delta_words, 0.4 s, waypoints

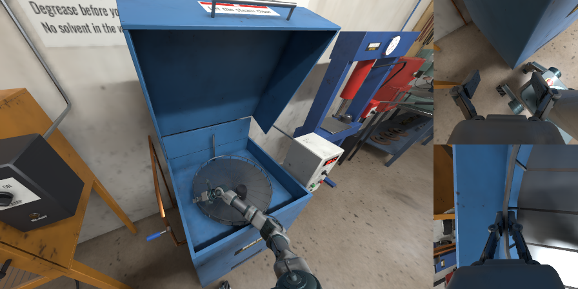R -136 876 518, -76 64 10, 61 67 42, 8. L -224 1029 74, 18 70 69, 97 0 -26, 96. Base. Head -25 38. Camera 1680, 0 62 79, 100 0 0

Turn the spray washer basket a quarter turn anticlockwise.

R right 55 down 1 near 64 tipnear 1 ccw 16 close 8 L right 0 tipaway 0 B500500500 E501500
